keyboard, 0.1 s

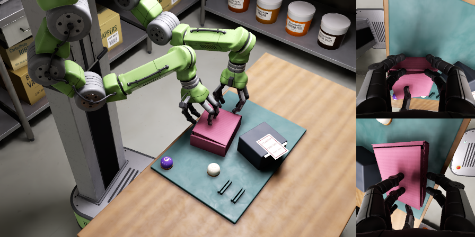R 85 1033 958, 31 94 -15, -85 35 40, 46, tips 19 -31 147, 18 31 146, -18 31 146, -18 -33 147. L 180 1036 1025, -9 98 -20, 90 0 -43, 42, tips 19 29 147, 18 -29 147, -18 -29 146, -18 28 146. Base. Camera 1972, 0 73 68, 100 0 0

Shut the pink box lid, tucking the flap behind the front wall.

R> a2 f3 w1 k1 l1 L> x1
